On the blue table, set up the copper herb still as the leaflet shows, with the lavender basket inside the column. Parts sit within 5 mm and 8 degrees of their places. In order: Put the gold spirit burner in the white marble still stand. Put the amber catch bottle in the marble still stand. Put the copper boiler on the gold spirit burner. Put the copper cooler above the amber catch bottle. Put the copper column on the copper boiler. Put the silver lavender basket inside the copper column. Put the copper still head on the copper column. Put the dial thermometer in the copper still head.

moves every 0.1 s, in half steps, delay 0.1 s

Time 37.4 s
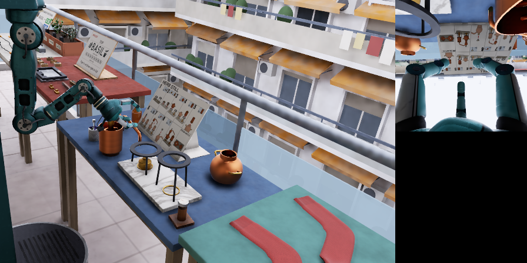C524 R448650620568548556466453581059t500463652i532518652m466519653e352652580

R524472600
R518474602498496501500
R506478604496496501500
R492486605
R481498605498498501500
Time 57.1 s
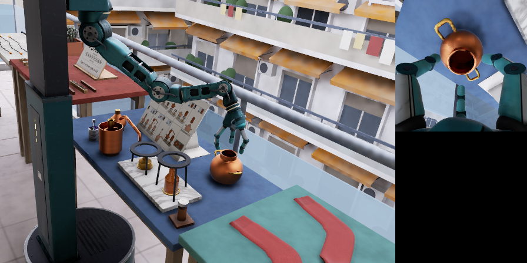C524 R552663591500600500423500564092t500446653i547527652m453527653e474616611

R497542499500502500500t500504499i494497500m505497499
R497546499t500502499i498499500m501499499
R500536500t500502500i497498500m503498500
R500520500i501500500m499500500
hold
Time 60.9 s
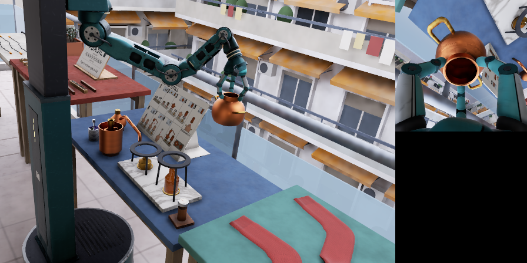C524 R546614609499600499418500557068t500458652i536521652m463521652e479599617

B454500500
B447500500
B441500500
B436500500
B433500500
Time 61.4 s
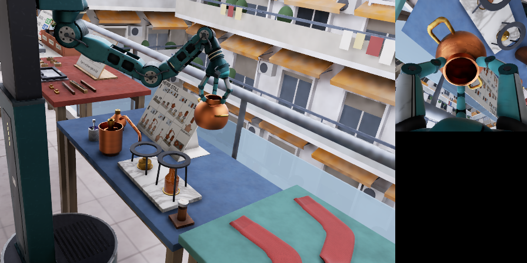C524 R521614589499600499418500557068t500458652i536521652m463521652e456599599

B433500500
B434500500
B437500500
B442500501
B450500501
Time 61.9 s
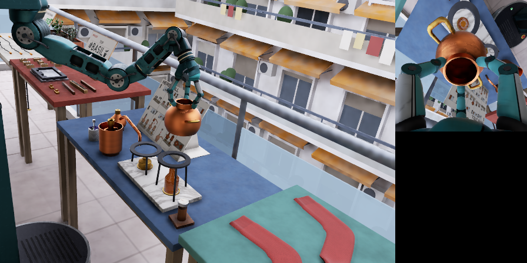C524 R493614567500600500418500557068t500458652i536521652m463521652e429599577

B458500500
B467500500
B477500500
B489500500
Ri466482486m534481486
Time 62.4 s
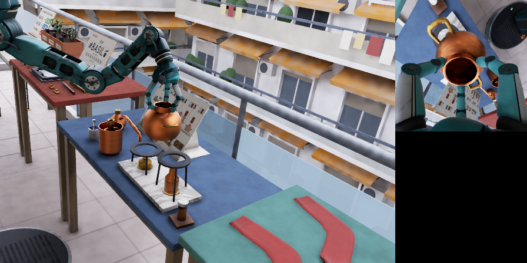C524 R481613557500600500418500557068t500458652i536521652m463521652e417599567

Ri466482486
Ri466482486
Ri466482486
Ri466482486
Ri466482486
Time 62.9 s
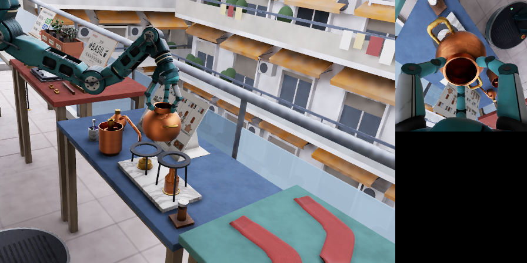C524 R481614558499600499418500557068t500458652i536521652m463521652e417599568

Ri466482486
Ri466482486
Ri466482486
Ri466482486
R493502509500498500500i466482486
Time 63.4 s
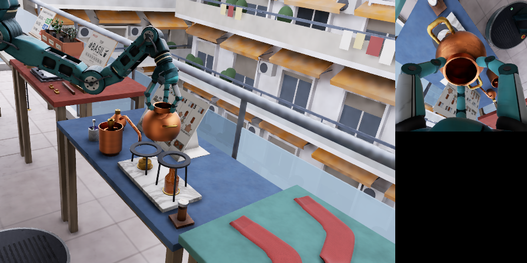C524 R481614558499600499418500557068t500458652i536521652m463521652e417599568

R485514523500496500500i466482486
R479530542500494500500i466483486
R473542555500492500500i466483486
R466552566500490500500i466483486
R463554569500488500500i466483486
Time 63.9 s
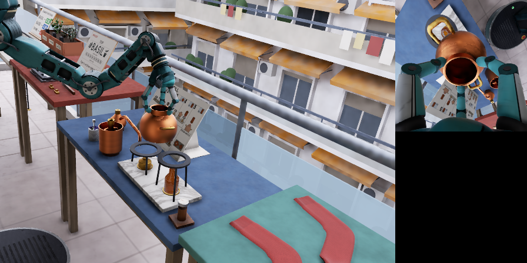C524 R476622567500600499415500552068t500458652i536521652m463521652e411610574

R462554571502488499500i466483486
R463554569502488499500i466483486
R468552563500490500500i466483486
R471544555500492500500i466483485m534481485
R477532542501492502500i466483485m534481485
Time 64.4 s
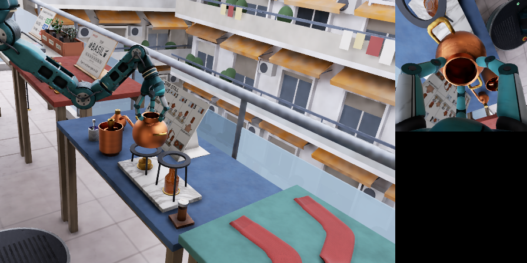C524 R467639587500600500409500542068t500458652i536521652m463521652e401623582

R483522530i466483486
R490512519500498500500i466483486m534481486
Ri466483486m534481486
R498496501i466483486m534481486
Ri466483485m534481485
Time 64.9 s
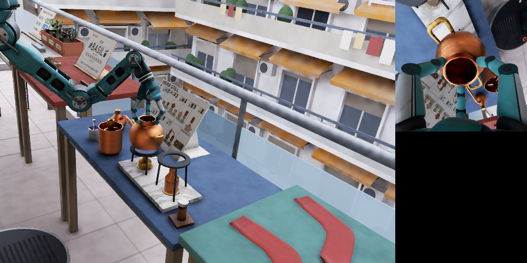C524 R464642591500600500408500540068t500458652i536521652m463521652e398625584

Ri466483485m534481485
Ri466483486m534481486
Ri466483486m534481486
Ri466483486m534481486
Ri466483485m534481485
Ri466483485m534481485
Ri466483485m534481485
Ri466483486m534481486
R498494501i466483486m534481486
Ri466483485m534481485
Ri466483485m534481485
Ri466483485m534481485
R497498499i466483486m534481486
R499504498502498499500i466483486m534481486
R500510500i466483485m534481485
R500512500i466483485m534481485
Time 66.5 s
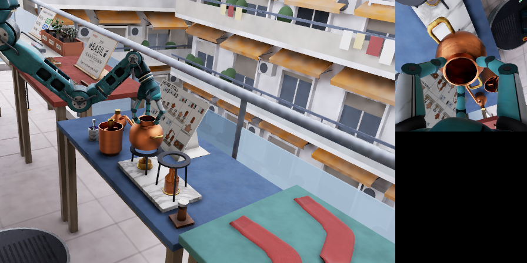C524 R464644591500600500408500539068t500458652i536521652m463521652e397626584

R500512500i466483485m534481485
R500514500i466483485m534481485
R498512501i466483485m534481485
R497506499i466483485m534482485
Ri466483485m534482485
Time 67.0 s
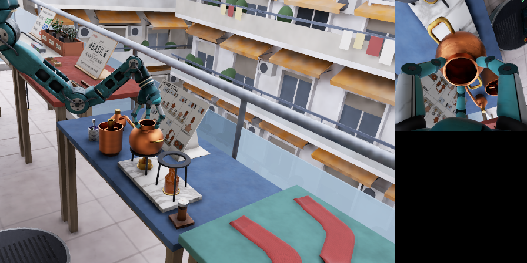C524 R464648591500600500408500539068t500458652i536521652m463521652e396628584

Ri466484486m534481486
R500498500i466484486m534481486
Ri466484486m534481485
R500500500t500518496i475488492m525486492
R500498500t500505499i492496499m508496499
R500496500t500499500i501500500m499500500
Rt500499500m499501500
Rt500498500i501501500m499501500
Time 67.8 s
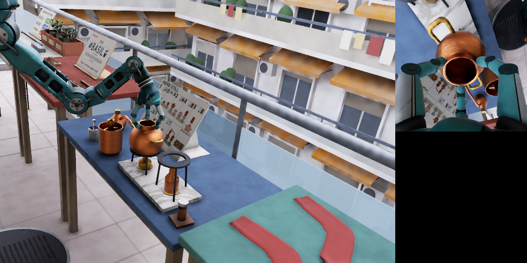C524 R464647591500600500408500539072t500456652i538522652m461522653e396627584

Rt500498500i501501500m499501500
Rt500494500i505503500m495503500
Rt500494500i506504500m494504500
Ri505503500m496502500
hold
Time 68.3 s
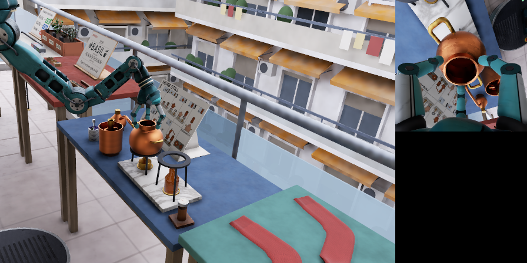C524 R464647591500600500408500539085t500450652i544525652m456526653e396627584

R498490501t500496500i503502500m497502500
R496468501t500490500i508504500m493504500
R486452514500494500500t500486500i512507500m488507500
R465450538500484500500t500483500i515509500m485509500
R443464559500476500500t500487501i512507500m488507500
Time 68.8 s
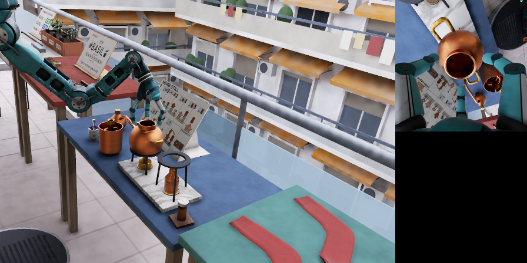C524 R462640593500600501407500536106t500438652i553530653m447530653e397625586

R427490567498470501500t500492500
R418514568499468503500
R415530563501468502500
R414538557501468502500
R415542552501468502500
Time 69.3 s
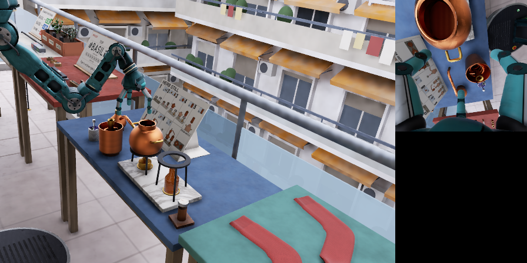C524 R441641611501600500400501509127t500428652i562536653m438536653e384635593

R420542549501470502500
R428540541500472500500
R441532532500478500500
R456524525501484502500
R474516516501490502500
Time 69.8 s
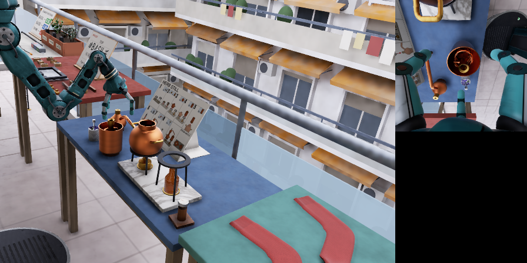C524 R422651622501600500401501484127t500428652i562536653m438536653e369643592

R488508509
hold
hold
hold
hold
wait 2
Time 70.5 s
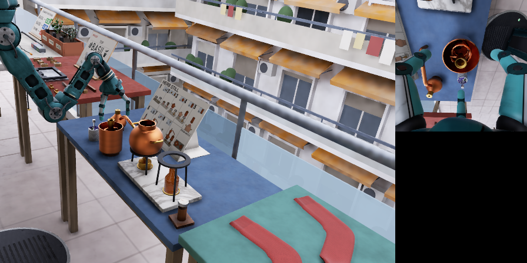C524 R420653624500600500402500481127t500428652i562536653m438536653e368643592

hold
R502500499
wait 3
R500518500t500503500
R500538500500498500500t500507501i495497501m505497501
R500552500t500502501i499499500m501499500
R502558499t500502500i497499500m502499500
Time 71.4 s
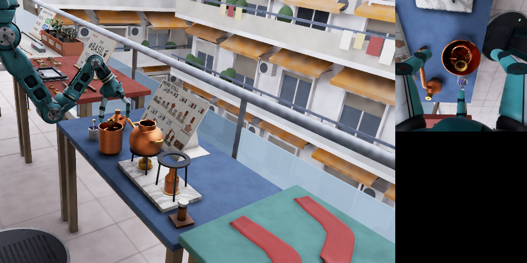C524 R420658624500600500402500480122t500432653i560535653m440535653e364645589

R500556500t500505500i494496501m506496501
R500550500t500510500i488493501m512493501
R500540500t500497499i501501499m499501499
R499530498t500494500
R500516500t500492499i507504498m493504498
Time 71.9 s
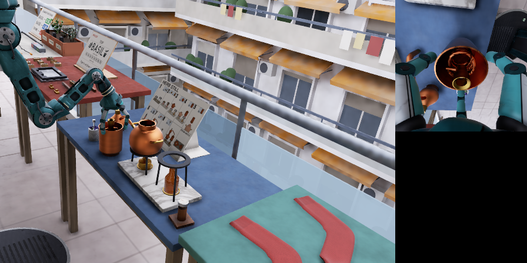C524 R420671624500600500402500480112t500436653i555532653m444532653e359648584

R500506500t500497500i504502499m497502499
hold
hold
Rt500507500i496498500m503498500
Rt500513500i491495500m508495500
Rt500513500i488493500m511493500
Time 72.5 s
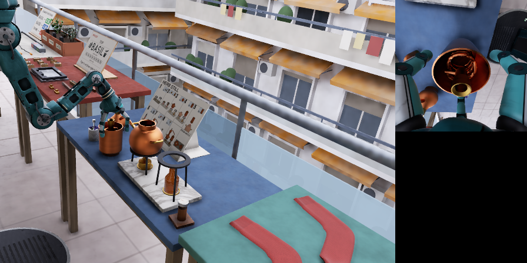C524 R420673624500600500402500480119t500433653i559534652m441534652e359648584

Ri490494501m511494501
Rt500494500i498499501m502499501
Rt500505500i485491500m515491500
Rt500518500i471483497m529483497
Rt500528498i460477491m540477492
R503496501
